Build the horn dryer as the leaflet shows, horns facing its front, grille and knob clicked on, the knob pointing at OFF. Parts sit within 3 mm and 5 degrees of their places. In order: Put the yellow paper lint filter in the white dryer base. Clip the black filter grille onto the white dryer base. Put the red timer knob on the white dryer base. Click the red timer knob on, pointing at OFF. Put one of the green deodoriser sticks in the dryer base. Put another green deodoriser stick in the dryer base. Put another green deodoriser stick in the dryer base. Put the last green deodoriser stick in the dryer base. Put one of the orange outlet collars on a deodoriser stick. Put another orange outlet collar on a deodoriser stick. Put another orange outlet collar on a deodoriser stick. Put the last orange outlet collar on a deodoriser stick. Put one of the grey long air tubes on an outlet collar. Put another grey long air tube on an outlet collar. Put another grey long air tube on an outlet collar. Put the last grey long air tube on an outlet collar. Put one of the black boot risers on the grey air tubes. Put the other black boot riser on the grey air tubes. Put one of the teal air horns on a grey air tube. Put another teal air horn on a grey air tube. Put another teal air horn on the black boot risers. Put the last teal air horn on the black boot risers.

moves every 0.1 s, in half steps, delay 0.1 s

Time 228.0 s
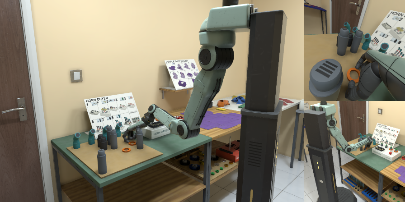C511 R465642596488595470407500536028t524523629i523587630m508553582r487549573e545595533

R501494504
R502482509m500500497r500501497
R504472510
R505464512m500501498r500501497
R506456513
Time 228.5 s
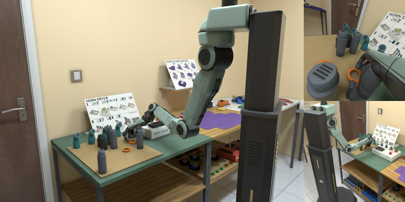C511 R466638598488595470407500536027t522523630i523587630m508553577r487550569e545594534

R507440520
R511430528
R515438535499506498500
R517454538499514498500
R520468544500524500500
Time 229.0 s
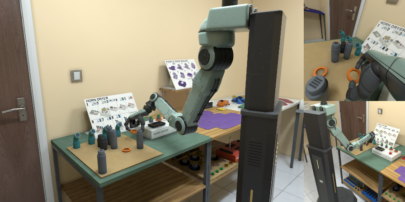C511 R469622605488595471408500539028t522523630i523587630m508554576r487551568e544591541

R522478547500532500500
R524486548500534500500
R526488551500534500500
R525488553500536500500
R525490553502536499500
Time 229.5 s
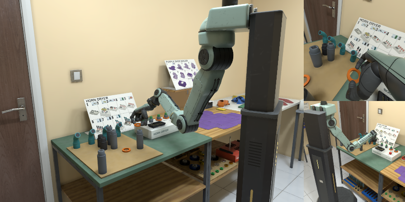C511 R475617618480595474422500562028t522523630i523587630m508554576r487551568e546591542

R526490551502534499500
R525488553502534499500
R524488551502536499500
R524488551503536500500
R525488553503534500500
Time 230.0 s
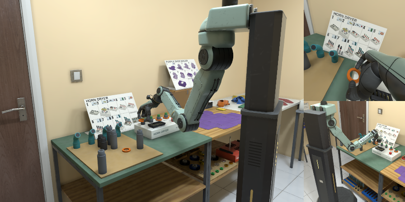C511 R481614633473595483448501585028t521523630i523587630m508554576r487551568e547590544

R526488551500534500500
R526488551500536500500
R524490551502536499500
R522490550502534499500
R524488551502534499500
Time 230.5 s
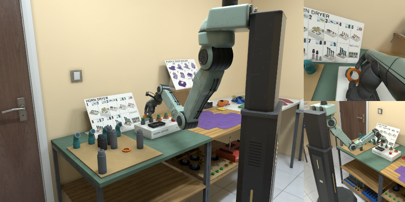C511 R488610648468595493479500598028t521523630i523587630m508554576r487551568e546588548

R524488551502536499500
R521488551502536499500
R518496542502530499500
R515500532502522499500
R507516517502512499500
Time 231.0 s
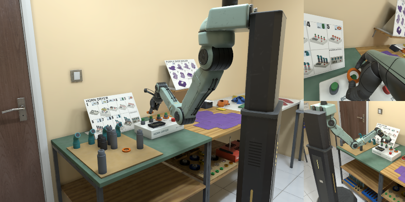C511 R495608663468595504514500599028t521523630i523587630m508554576r487551568e543582555

R501526507t503524492r500501500
R500526500500502500500
R499520498
R499510498
R502504499
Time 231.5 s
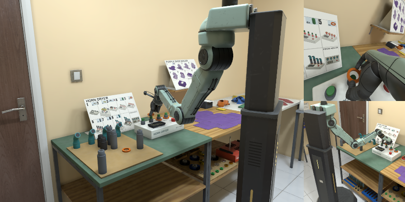C511 R496613665468595505518500598028t522523630i523587630m508554576r487552567e543583554

hold
hold
R500504500496500501500
R502510499493500501500
R503514500496500501500
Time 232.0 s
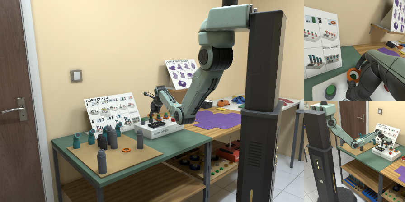C511 R496614665468595504518502598028t522523630i523587630m508554576r487552567e544582554

R501516502498500501500
R500520500
R499522498
R499524498
R500526500
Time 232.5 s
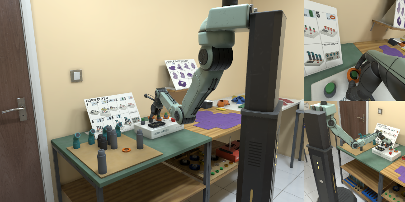C511 R496619665467594502517504598028t522523630i523587630m508554576r487552567e544583554

R500528500
R502526499
R502522499
R500514500
R500508500
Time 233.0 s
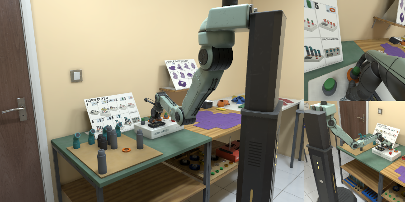C511 R496627665467594502517504598028t522523630i523587630m508554576r487552567e544584553

Rt503524491i503480492
hold
hold
R500500500t501513496i501489497
R499496498t499500500i500499500
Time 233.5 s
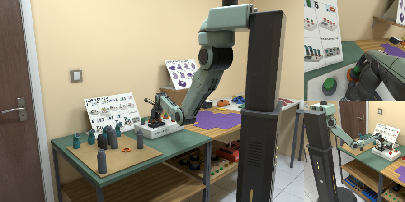C511 R496627665467594503518503598028t523523630i523587630m508554576r487552567e544584553

R500492500t499499501i501500500
R500490500t498499502i500501500
hold
Rt499499503i500501500
Rt498497506i500504502
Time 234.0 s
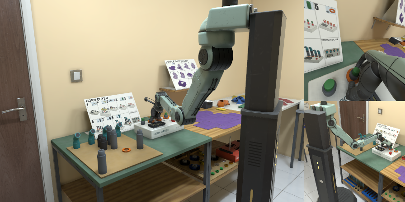C511 R496625665467594502518504598030t521522631i522588631m508554576r487552567e544584553

Rt498498505
Rt499498502i498504506m500499504r500499503
R502498499t500499499m500499506r500498505
R500490500r500498505
R499476498m500500504r500499504
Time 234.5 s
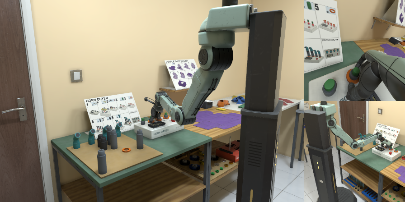C511 R496624665467594502518504598034t520519636i521593637m508553581r487550571e544584553

R499456496m500500505r500499505
R496442490t500499502i499501501m500500506r500499505
R489450472500502500500m500500505r500499504
R479466452500506500500m500500503r500500503
R471482427499508498500t500499500r500500502
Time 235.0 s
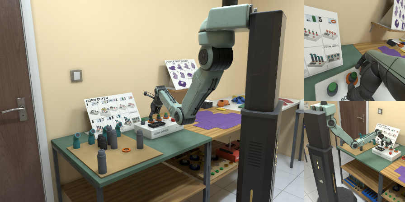C511 R495613660467594503519503598036t520518637i520594638m508552588r487548578e543585550

R463490410499510498500m500500501
R460496402500510500500
R458496401500510500500
R458494401500510500500
R458494401499510498500
